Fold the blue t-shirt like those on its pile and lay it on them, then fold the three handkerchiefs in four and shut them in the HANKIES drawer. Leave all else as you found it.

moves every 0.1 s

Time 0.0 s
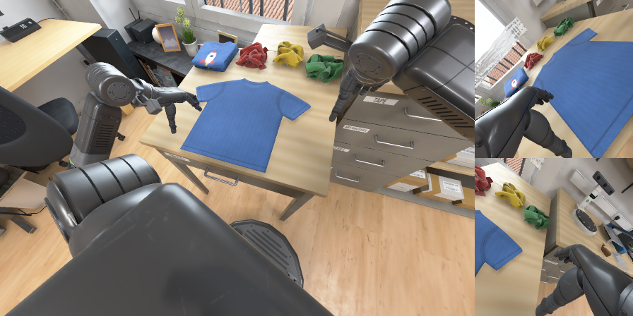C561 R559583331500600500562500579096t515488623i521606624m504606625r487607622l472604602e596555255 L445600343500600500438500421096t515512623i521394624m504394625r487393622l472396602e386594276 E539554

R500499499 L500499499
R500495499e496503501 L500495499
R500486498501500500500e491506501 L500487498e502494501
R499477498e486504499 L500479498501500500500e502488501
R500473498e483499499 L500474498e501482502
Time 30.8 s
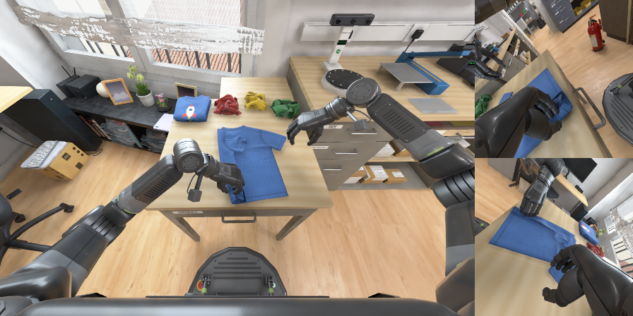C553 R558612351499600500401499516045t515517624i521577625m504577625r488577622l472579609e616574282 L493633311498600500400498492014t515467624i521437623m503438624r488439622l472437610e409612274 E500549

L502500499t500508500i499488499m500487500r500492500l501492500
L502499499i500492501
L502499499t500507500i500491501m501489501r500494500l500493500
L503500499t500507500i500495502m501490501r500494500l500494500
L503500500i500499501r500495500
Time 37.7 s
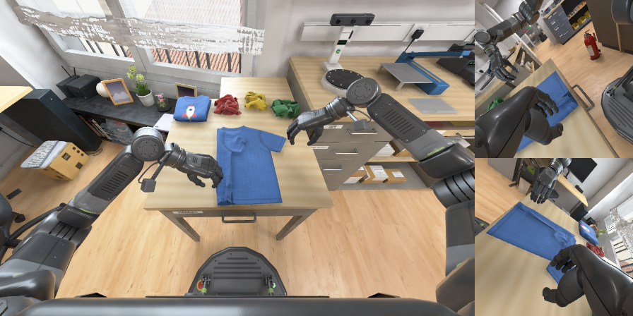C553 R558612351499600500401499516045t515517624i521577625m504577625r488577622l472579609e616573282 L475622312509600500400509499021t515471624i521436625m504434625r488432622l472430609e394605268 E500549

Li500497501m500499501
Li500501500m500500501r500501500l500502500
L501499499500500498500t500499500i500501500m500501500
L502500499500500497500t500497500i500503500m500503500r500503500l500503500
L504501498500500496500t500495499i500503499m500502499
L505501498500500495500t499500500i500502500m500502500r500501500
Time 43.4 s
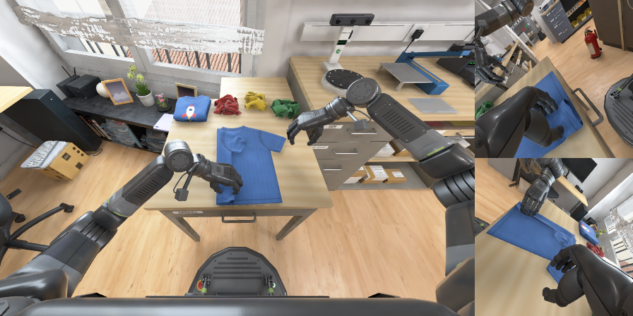C553 R558612351499600500401499516045t515517624i521577625m504577625r488577622l472579609e616573282 L490633311507600500400507499034t515477624i521428625m504428625r487427622l472425610e404612271 E500549

L501502499500500501500t500512501i500497500m500497500r500498500l501497500
L501502499t500517500i500492500m500492500r500492500l500492500
L501502499t500512500i500497500m500497500r500497500l500497500
L501502499t501516499i500493500m500493500r500493500l500494500
Lt501513500r500495500l500496500
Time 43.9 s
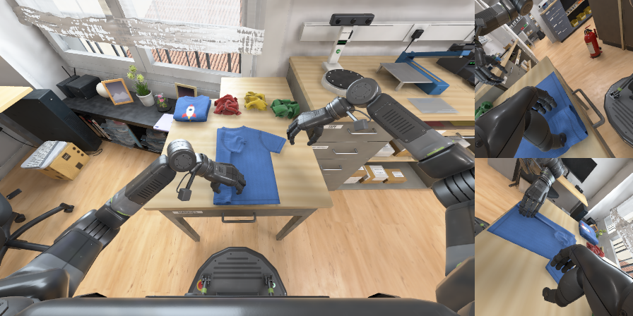C553 R558612351499600500401499516045t515517624i521577625m504577625r488577622l472579609e616573282 L492633311506600500400506500057t514492624i521419625m504419625r487419622l472417610e406612272 E500549

hold
hold
Lt501503500
Lt501501500
L499498500500500500500t501499500
L499490499500500501500t501498500
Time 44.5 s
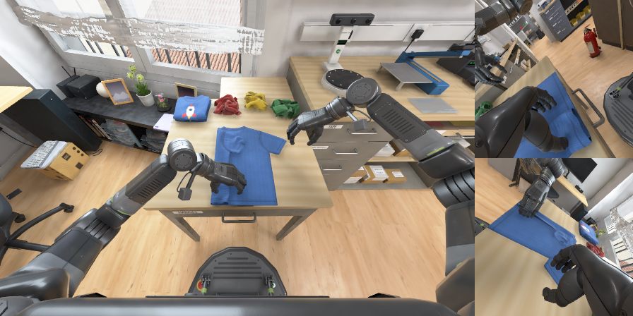C553 R558612351499600500401499516045t515517624i521577625m504577625r488577622l472579609e616573282 L492632311505600500400505500065t515497624i521417625m504417625r487416622l472414610e406612272 E500549

L501482499500499501500t500495500i500501500m500502500r500502500l500502500
L503477499500499501500t500493500
L507478499500499501500t500493500i500504500m500504500r500504500l500503499
L509481499t500494500l500503499
L512485499500499501500t500494500i500505500m500505500r500505500l500504500
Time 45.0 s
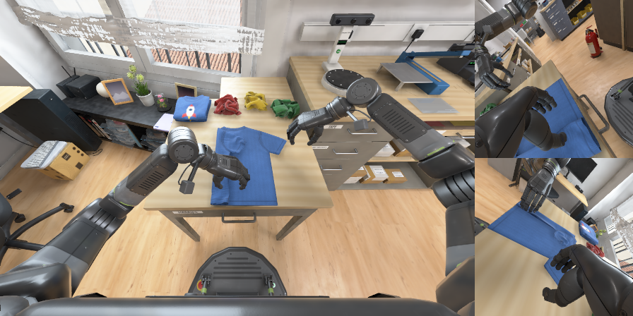C553 R558612351499600500401499516045t515517624i521577625m504577625r488577622l472579609e616573282 L495622311503600500400503498053t515488624i521421625m504421625r487420622l472419609e409609278 E500549

L515487498t500495500i500504500l500503500
L519489498500499501500t500495500i500505500m500505500r500505500l500505500
L522490498t500496500i500504500r500504500
L525492498500499501500t500496500i500505500m500505500r500506500l500505500
L528494497t500496500
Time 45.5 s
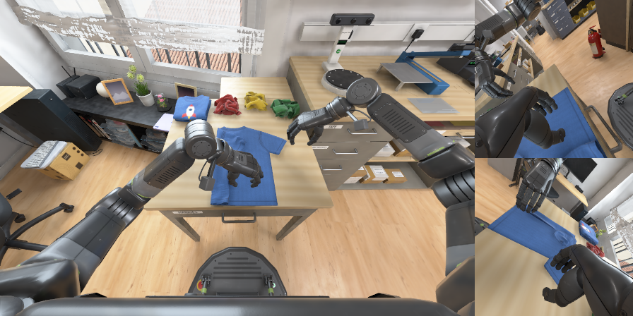C553 R558612350499600500401499516045t515517624i521577625m504577625r488577622l472579609e616573281 L506617311501600500400501496039t515482624i521428625m504427625r487427622l472425609e419608285 E500549

L527495497500499501500t500496500i500504500m500504500r500504500l500504500
L523497497t499496500
L516498498t499496500
L507499498t500498500i500502500m500501500
Lt501491498i500506499m500503499
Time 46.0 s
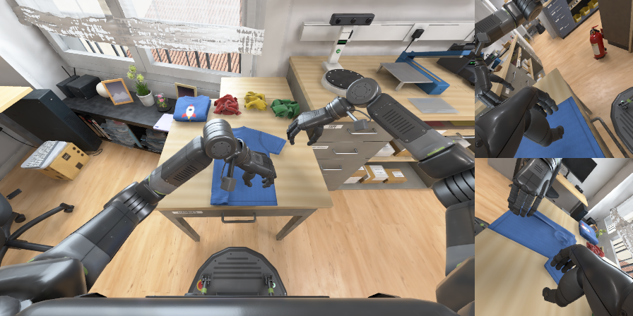C553 R558612350499600500401499516045t515517624i521577625m504577625r488577622l472579609e615573281 L515617310500600500400500496031t515477624i521431625m504431625r487430622l472428609e428607289 E500549

Lt500499500i500501500m500501500
Li500498500
R498499503t501502500i500499500r500499500l500499500 L502499499
R497500510501498499500t501507500i500497500m500498500 L508499498i500498500m500499500
R494502519502496499500t500504500m500496500r500497500l500497500 L515500496500501500500r500501500
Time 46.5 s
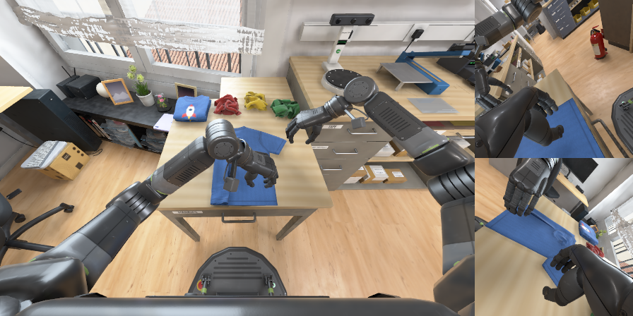C553 R557612354500600500401500514041t515520624i521575625m504576625r488576622l472578609e614574283 L518617310500600500400500496029t515475624i521431625m504431625r487430622l472428609e430608290 E500549

R492506528503495500500t501510498i500495499 L520502494i500501500
R491511531503493500500t500501500i500499500m500499500 L523505493500501500500t500499500i500501500l500501500e522504500
R491515529503492499500t500502500i500499500m500499500r500496500l500497500 L524508493501501500500t501494499i500503500m500502500
R490518525504493499500t500509498i500495499m500497499r500495500l500495500 L520513493500502500500t500499500i500501500m500500501r500501500
R491522520503494500500t500501500i500497500m500495500 L514518494t500493499i500503500m500502500
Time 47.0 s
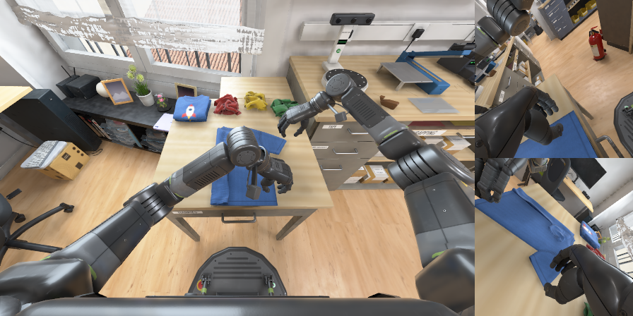C553 R552620369499600505400499502028t515528623i521570624m504572625r488571622l472573609e600575295 L529622306499600499400499499025t515472624i521433625m504431626r487431622l472429609e439609289 E500549

R492524514502496500500t500505499m500498500 L509520495t499502501i500499500m500501500
R494522508t501514496i500493499m500495499 L504517496m500501500
R496516503t500497501i500501500m499500500 L501512497t500504501
R498507500501500499500t500505499i500496499m500497499 L499506499
R499501499t499489503i500503501m500501501e500497501
